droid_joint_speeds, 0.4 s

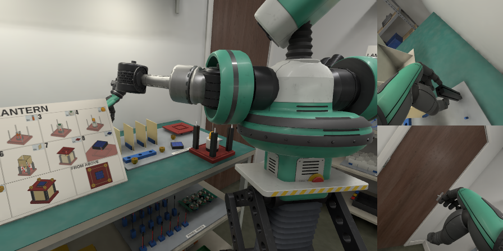R joints 68 95 -48 120 -134 35 -127, 567 -381 332, 64 -1 -77, 77 0 64, 71, tips 15 4 125, 21 90 125, 4 90 125, -12 90 122, -27 91 109. L joints 101 59 -103 54 65 -99 116, 511 609 108, 0 -1 -100, 51 -86 1, 19, tips 15 -23 124, 15 -71 126, 6 -44 74, -10 -41 66, -21 -39 59. Torso joints 225. Base. Camera -500 393 416, 94 -17 -30, -16 -99 4

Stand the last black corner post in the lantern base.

[0.00, 0.00, 0.00, 0.00, 0.00, 0.00, 0.00, 0.26, 0.000, 0.000, 0.000, 0.000, 0.000, 0.000, 0.000, 0.000, 0.000, 0.000, 0.000, 0.000, 0.000, 0.000, 0.000, 0.00, 0.01, 0.01, 0.03, 0.00, -0.02, 0.03, 0.87, -0.001, -0.009, 0.000, 0.000, 0.015, 0.000, 0.000, 0.000, 0.000, 0.000, 0.000, 0.000, 0.000, 0.000, 0.000, 0.000, 0.000, 0.000, 0.000]
